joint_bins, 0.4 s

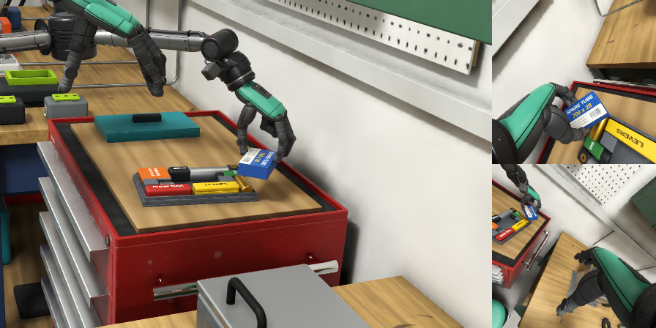R joints 130 78 -69 127 101 -105 51, 328 -260 317, 0 0 -100, 100 0 0, 96, tips 15 -12 123, 21 106 124, 4 106 125, -13 107 122, -28 104 102. L joints 99 23 -89 65 85 -58 11, 655 41 100, 0 1 -100, -84 54 0, 53, tips 15 -12 124, 23 -80 125, 6 -79 125, -10 -42 56, -22 -42 51. Torso joints 285. Base. Camera 223 -1207 570, 29 89 -35, 96 -28 8

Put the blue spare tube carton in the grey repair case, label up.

128 128 128 128 128 128 128 255 128 128 128 128 128 128 128 128 128 128 128 128 128 128 128 117 151 146 150 174 112 29 101 128 128 128 128 128 128 128 128 128 128 128 128 128 128 128 128 128 128 128
